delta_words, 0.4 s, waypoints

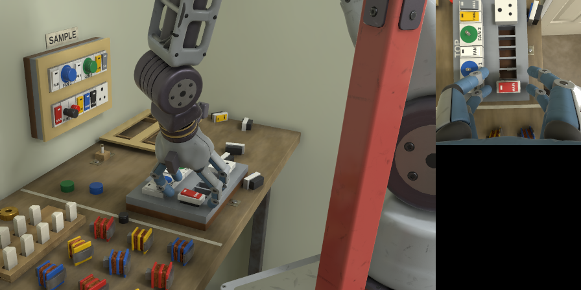R -20 429 783, 16 90 40, 93 0 -37, 66, tips 18 -41 146, 18 41 147, -18 41 146, -18 -40 146. Base. Camera 1265, 2 40 92, 100 -5 0

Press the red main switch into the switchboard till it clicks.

R right 1 up 10 away 3 tipnear 2 tipleft 3 close 15t500509500i500491500m500491500r500509500 B500500500
